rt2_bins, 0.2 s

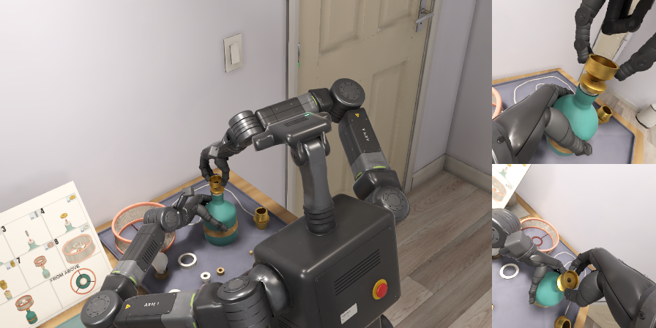R 494 -28 967, -1 0 -100, 99 16 -1, 32, tips 14 22 124, 24 70 125, 6 68 125, -10 41 58, -21 41 52. L 492 -34 837, -40 -71 -58, -86 50 -2, 96, tips 16 13 122, 23 -106 124, 4 -97 126, -11 -96 122, -28 -97 106. Base. Camera -535 694 1910, 63 -51 -58, -65 -76 -3

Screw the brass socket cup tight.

0 128 128 127 128 128 47 209 128 128 128 128 128 128 128 128 128 128 128 128 128 128 128 128 128 128 128 128 128 31 128 128 128 128 128 128 128 128 128 128 128 128 128 128 128 128 128 128
